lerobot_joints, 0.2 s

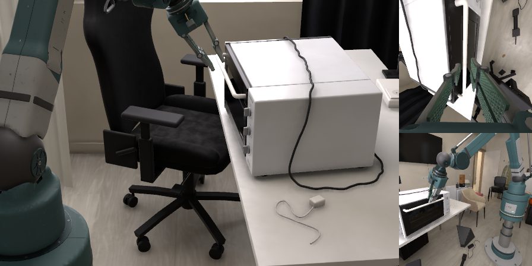R joints 18 38 130 -28 77 -23, 894 -430 1030, 7 -50 -86, -12 86 -50, 30. Torso joints 226. Camera -1117 -376 1854, 88 0 -48, -1 -100 -1
{"j1.pos": 18.4, "j2.pos": 38.3, "j3.pos": 129.6, "j4.pos": -27.5, "j5.pos": 77.1, "j6.pos": -23.2, "grip.pos": 18, "t1.pos": 226.4}

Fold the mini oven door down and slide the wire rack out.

{"j1.pos": 19.1, "j2.pos": 40.1, "j3.pos": 131.1, "j4.pos": -27.3, "j5.pos": 76.8, "j6.pos": -23.9, "grip.pos": 18, "t1.pos": 226.2}
